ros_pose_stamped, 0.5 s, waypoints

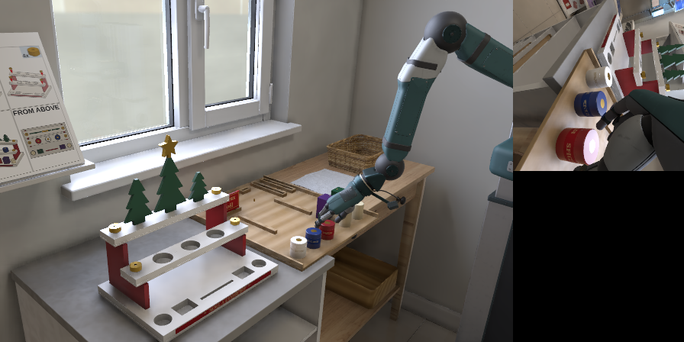R 382 -421 859, -15 -50 -85, 96 -28 -1, 38, tips 15 10 124, 15 83 125, 6 44 74. Base. Camera 1370 225 1439, -68 -65 -35, -70 72 3
pose: {position: {x: 0.3817, y: -0.4214, z: 0.8587}, orientation: {x: 0.769, y: 0.579, z: -0.220, w: 0.160}}
gripper: {position: 0.0382}
thumb: {thumb_x: 0.0153, thumb_y: 0.0104, thumb_z: 0.1245}
index: {index_x: 0.0153, index_y: 0.0833, index_z: 0.1251}
middle: {middle_x: 0.0061, middle_y: 0.0437, middle_z: 0.0742}
base: {forward: 0.0000, left: 0.0000, turn_left: 0.000}

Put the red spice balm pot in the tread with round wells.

pose: {position: {x: 0.3812, y: -0.4205, z: 0.8505}, orientation: {x: 0.768, y: 0.580, z: -0.218, w: 0.162}}
gripper: {position: 0.0303}
thumb: {thumb_x: 0.0153, thumb_y: 0.0154, thumb_z: 0.1245}
index: {index_x: 0.0153, index_y: 0.0773, index_z: 0.1251}
middle: {middle_x: 0.0061, middle_y: 0.0435, middle_z: 0.0751}
base: {forward: -0.0004, left: 0.0000, turn_left: -0.001}
